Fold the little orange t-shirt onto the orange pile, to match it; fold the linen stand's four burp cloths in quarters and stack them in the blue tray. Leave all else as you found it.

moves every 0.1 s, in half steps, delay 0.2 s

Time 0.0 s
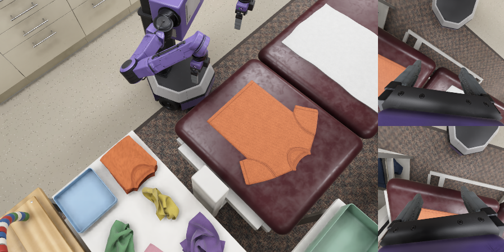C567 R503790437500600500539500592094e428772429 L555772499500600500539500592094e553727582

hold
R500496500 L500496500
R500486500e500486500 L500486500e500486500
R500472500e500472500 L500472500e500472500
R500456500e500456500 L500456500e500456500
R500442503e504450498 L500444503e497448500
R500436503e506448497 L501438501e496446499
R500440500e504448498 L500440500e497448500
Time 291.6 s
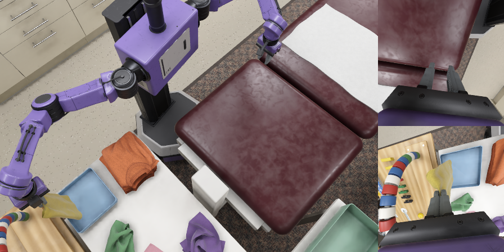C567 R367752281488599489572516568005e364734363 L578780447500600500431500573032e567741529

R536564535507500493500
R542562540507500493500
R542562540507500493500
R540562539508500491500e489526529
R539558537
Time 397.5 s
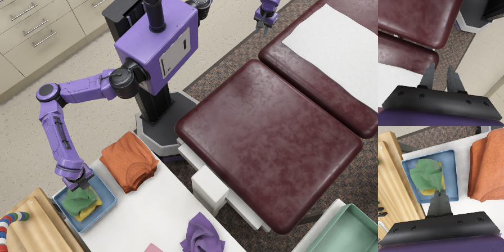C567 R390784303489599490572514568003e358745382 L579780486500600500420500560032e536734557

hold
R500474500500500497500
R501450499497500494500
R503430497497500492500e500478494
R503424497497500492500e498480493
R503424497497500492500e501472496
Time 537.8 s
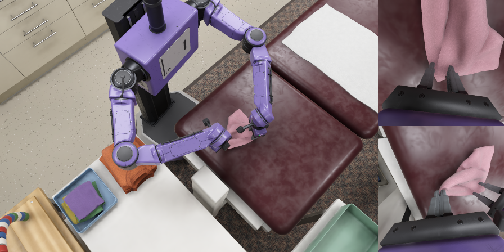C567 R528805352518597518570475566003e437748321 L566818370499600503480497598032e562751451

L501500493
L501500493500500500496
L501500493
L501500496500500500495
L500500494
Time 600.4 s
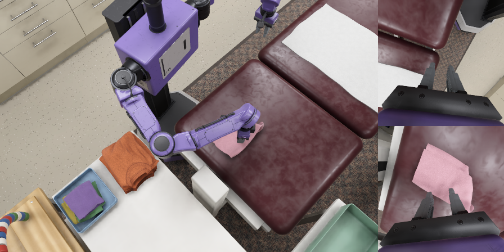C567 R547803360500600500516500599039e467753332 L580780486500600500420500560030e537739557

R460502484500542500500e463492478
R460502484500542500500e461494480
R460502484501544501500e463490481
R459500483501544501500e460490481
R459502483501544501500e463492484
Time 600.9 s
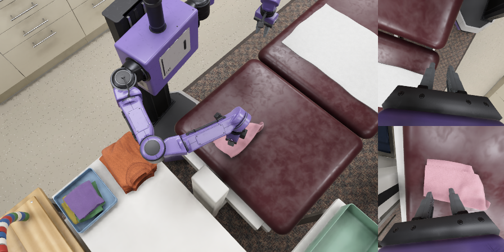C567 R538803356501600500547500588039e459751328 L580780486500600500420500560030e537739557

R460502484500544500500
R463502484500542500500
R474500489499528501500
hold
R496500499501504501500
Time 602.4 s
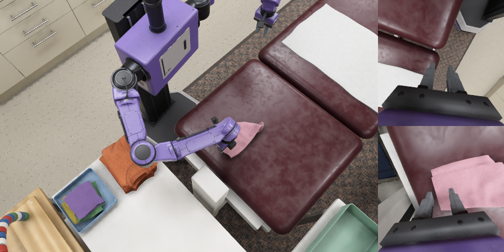C567 R531816352500600501573499569039e451755325 L580780486500600500420500560030e537739557

hold
hold
R500514500
R500526500
R501524501
R503514503500500500495
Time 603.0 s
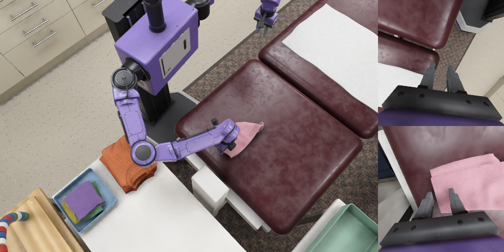C567 R531818352501600501573499569039e451756326 L580780486500600500420500560030e537739557

R504504504
R504504504500500500493
R504504504
R504504504500500500494
R504504507
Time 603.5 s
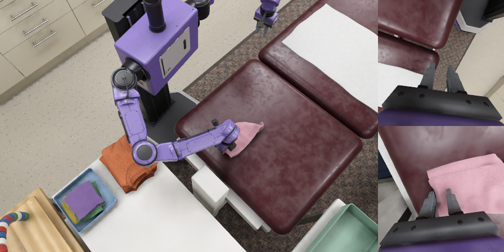C567 R532820352501600501573498569028e452756326 L580780486500600500420500560030e537739557

R504504507500500500494
R504504507 L500500500
R504504504500500500495
R504504504
R504504504500500500494
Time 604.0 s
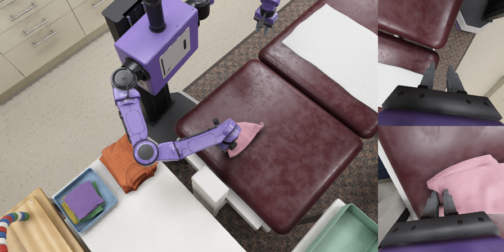C567 R533820354501600501573498568012e453756326 L580780486500600500420500560030e537739557

R504504504500500500494
hold
hold
hold
hold
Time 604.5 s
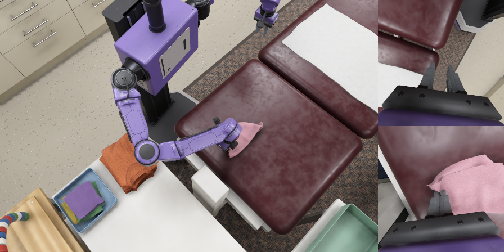C567 R534820354502600501573498569005e454756327 L579780486500600500420500560030e537739557

R506480508499500501500e511496503
R512454514e517484502
R517432519497500503500e524472504
R516428521
R510448515
hold
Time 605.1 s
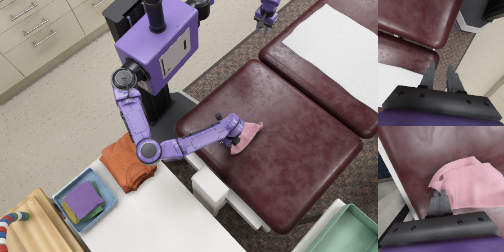C567 R536811357501600500573500568004e458752327 L580780486500600500420500560030e537739557

hold
hold
hold
R512476514501500499500
R525454529503500497500
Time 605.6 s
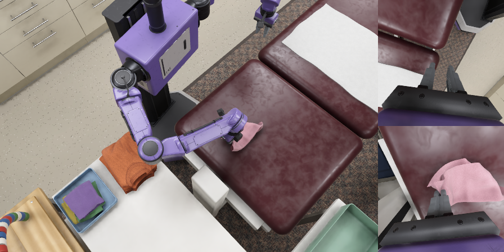C567 R537807358500600500573500568004e459750327 L580780486500600500420500560030e537739557

R533434540504500496500e534474513
R535432544504500496500
R535430544504500496500
R533430543504500496500
R533430543504500496500e539464520
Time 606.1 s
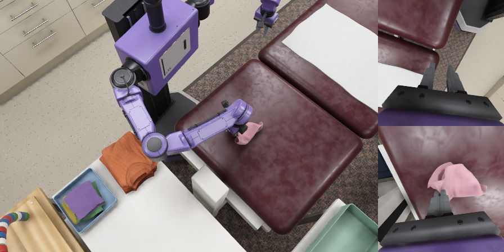C567 R543795365503600502573496568004e465745330 L580780486500600500420500560030e537739557

R533430543504500496500e536468523
R535430544504500496500e534466525
R535430544504500496500e539466529
R536432549504500496500
R538432553506500494500
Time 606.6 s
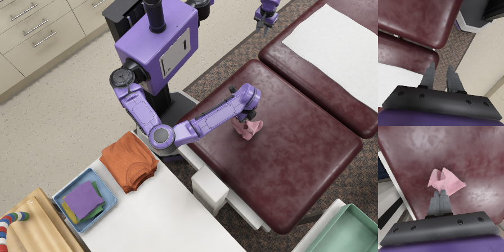C567 R551780375506600505573492568004e473737335 L580780486500600500420500560030e537739557

R539432557506500494500
R541432559506500494500e539466543
R541434559506500494500e539468546
R540434560506500494500e535470547
R538434559506500494500e535466550
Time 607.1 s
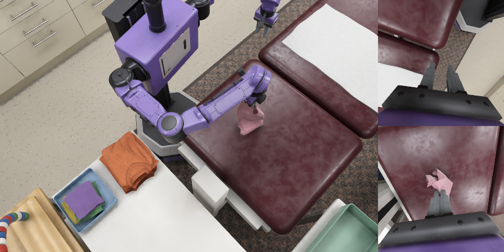C567 R559766386509599509572487568004e482729343 L580780486500600500420500560030e537739557

R537436554506500494500e532468550
R526454539
hold
hold
hold
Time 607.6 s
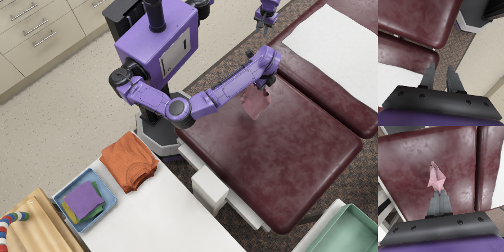C567 R566755397512599512572483567004e488723352 L580780486500600500420500560030e537739557

hold
hold
hold
hold
hold
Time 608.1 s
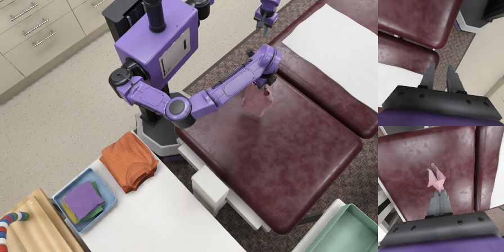C567 R566754396512599512572483567004e488723352 L580780486500600500420500560030e537739557

hold
hold
hold
hold
hold
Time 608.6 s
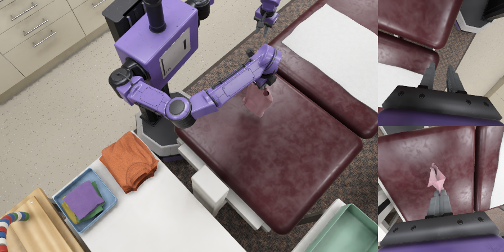C567 R566754396512599512572483567004e488723352 L580780486500600500420500560030e537739557

hold
hold
R491516492503500497500
R483534483506500494500
R474548475507500493500e466546446
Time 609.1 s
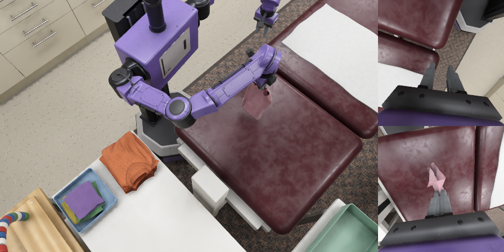C567 R566755396513598512572482567004e487724352 L580780486500600500420500560030e537739557

R470550471508500491500
R461542463507500493500
R452532454
R445524447503500497500e436526442
R439522445503498497500e434530445
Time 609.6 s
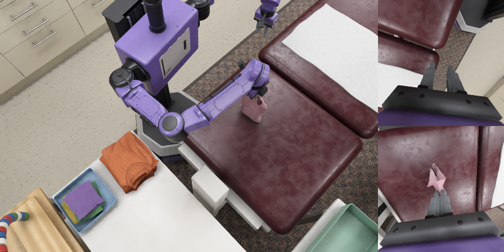C567 R559764389518597517571475566004e478732340 L580780486500600500420500560030e537739557

R439522442e432532449
R441524443503500500500
R445536447500500503500
R449548452499500504500
R452556454494500506500e450532477
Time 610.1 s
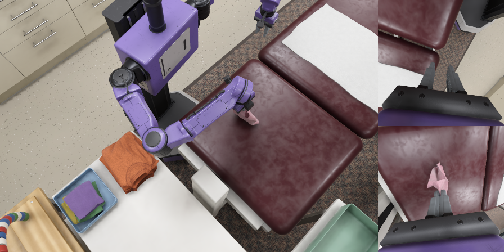C567 R546770378520596518570473566004e464738329 L580780486500600500420500560030e537739557

R454560456494500506500
R454560456494500506500
R454562456496500507500
R458566460493500510500
R464568465492500509500e469522492
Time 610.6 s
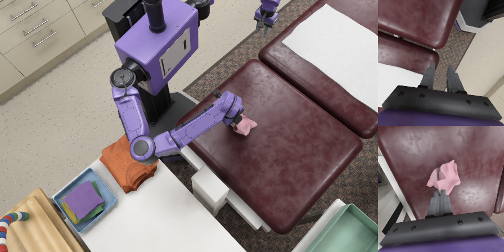C567 R536782368517597515571478567004e452744324 L580780486500600500420500560030e537739557

R467570468490500510500e474526495
R467572471490500510500e480526498
R468572470490500510500e482528499
R470568471490500510500
R478548479
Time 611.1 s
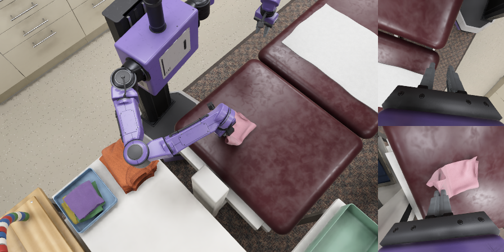C567 R529798361509599509572487568004e447749323 L580780486500600500420500560030e537739557

hold
hold
hold
hold
hold
R507472510499500501500
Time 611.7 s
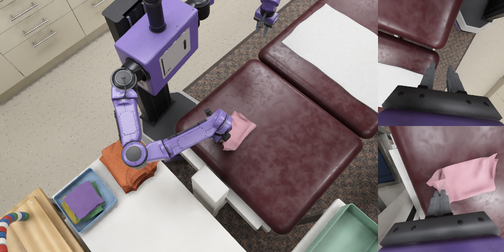C567 R526804359506600506572491568004e445751323 L580780486500600500420500560030e537739557

R515444517
R520422525497500503500e537462505
R520416525
R522416526497500503500
R520416525
R520416525497500503500e537450513
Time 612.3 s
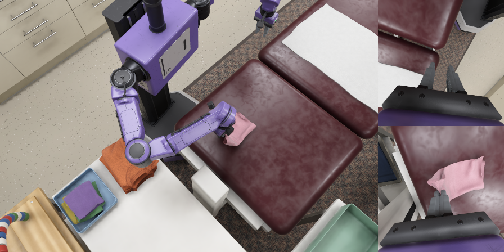C567 R529791362505600505573493568004e452743324 L580780486500600500420500560030e537739557

R519414524e533448515
R502408516494500500500e517446511
R483402506490500496500e494436506
R467396499486500495500e479432502
R460394498484500493500e473428505
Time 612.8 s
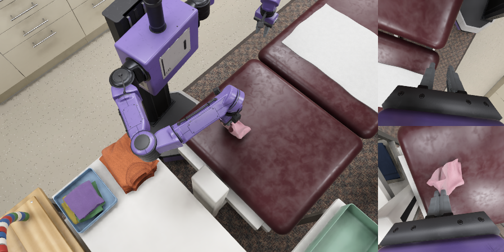C567 R532772367504600502573495569004e457731326 L580780486500600500420500560030e537739557

R460392498484500493500e472426509
R460398495486500495500e466430509
R450424483487500493500e450454500
R437452467491500492500e432482487
R428474456494500492500e415504479
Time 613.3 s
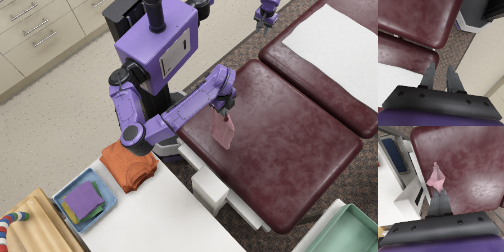C567 R524750366509599491573499569004e450717327 L580780486500600500420500560030e537739557

R423480451497500492500e408512481
R423484451496500493500e406516485
R424482452494500492500e405520489
R424482452494500492500
R423484451496500493500
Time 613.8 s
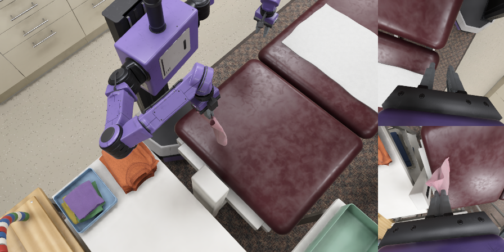C567 R509744358516598487572497569004e430719324 L580780486500600500420500560030e537739557

R421488441494500494500
R418492430493502496500
R416494423490502496500
R415496418489502497500
R415496418487500499500
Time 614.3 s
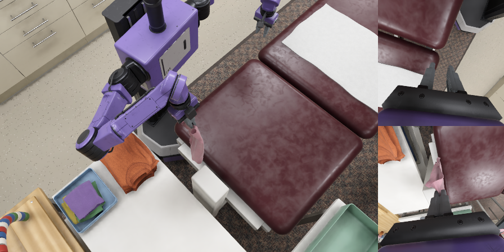C567 R492741345522596482572496569004e409726326 L580780486500600500420500560030e537739557

R415498418489502500500
R420498418490502502500
R426500418490502504500
R432500418490502507500
R433502419492502509500
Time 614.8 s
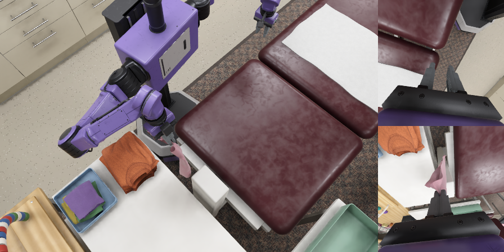C567 R474740329523594475573500569004e391735332 L579780486500600500420500560030e537739557

R433502419492502509500
R433502419492502509500
R433502419490504510500
R429502424492504509500e471516522
R420502442497502509500e462512531
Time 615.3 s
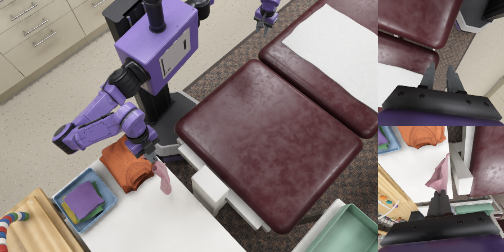C567 R460740312518593469573508568004e384741337 L580780486500600500420500560030e537739557

R409502462504502510500e456508538
R399502478509502511500e451500545
R396504484510502510500e452494551
R396504487513502510500e452486553
R398504488513502510500e455478556 Le499496499
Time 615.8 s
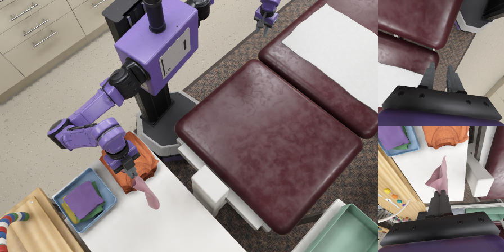C567 R442740302512595470574512567004e376742345 L579780486500600500420500560030e537739557

R396502487513502510500e459472557 Le499498499
R398504491513502510500e460468562
R410508508513500510500e462466566
R423514529513500507500e463468573
R432518543513500507500e466472576
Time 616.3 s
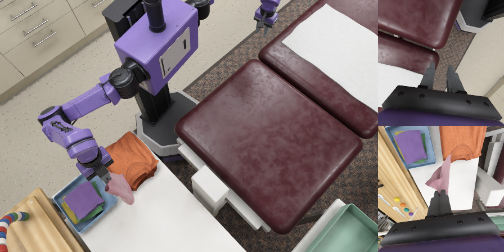C567 R420741299505598480574510567004e367737358 L579780486500600500420500560030e537739557

R436520550513500507500e469470581
R436522550514500505500e474470583
R439522547514500505500e480476573
R455514532
hold
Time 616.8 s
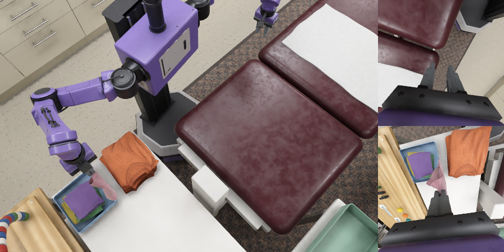C567 R405745309501599489573507568004e360731375 L580780486500600500420500560030e537739557

hold
hold
hold
hold
hold
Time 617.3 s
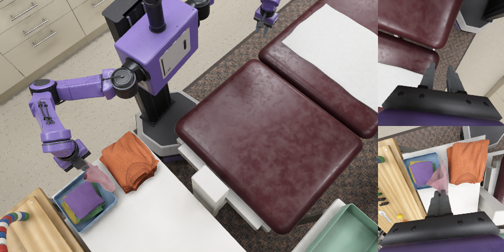C567 R401747312500600492573505568004e360731378 L580780486500600500420500560030e537739557

hold
hold
R500522500501500499500
R500544500504500496500
R500560500506500494500
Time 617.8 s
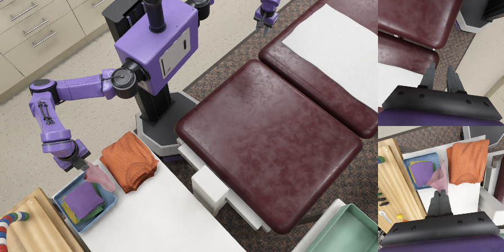C567 R401747312500600492573505568004e360731378 L580780486500600500420500560030e537739557

R497560497506500494500
R481544482506500494500
R464528465
R449514452503500497500
R444512446503500497500
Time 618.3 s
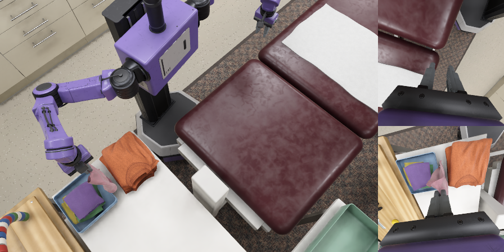C567 R399758310504600496573500568004e359739377 L580780486500600500420500560030e537739557

R442510445e507500476
R442510445501500499500e508490474
R442510445e508488474
R444510446499500501500e508488477
R444510446497500503500
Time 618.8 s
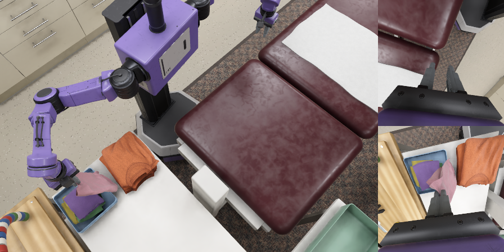C567 R387760299506600499573496568004e361739372 L579780486500600500420500560030e537739557

R444512446496500504500
R444512446496500504500
R447512449496500504500e513502466
R462508464e508496483
R480502481
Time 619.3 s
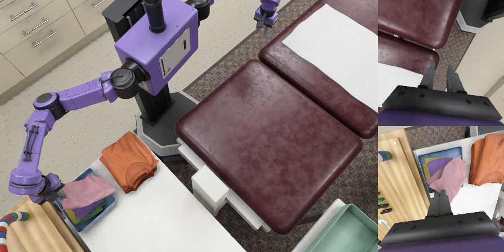C567 R375763287505600498573498569004e363739365 L580780486500600500420500560030e537739557

hold
hold
hold
hold
hold
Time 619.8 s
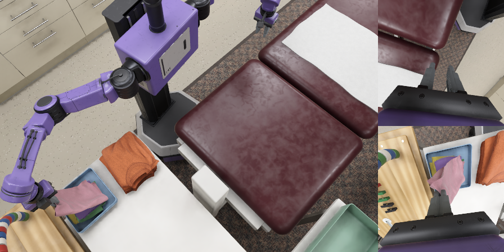C567 R371763284504600496573500569004e364738364 L580780486500600500420500560030e537739557

hold
hold
R493512490499500504500
R485528481497500509500
R487548482495500511500
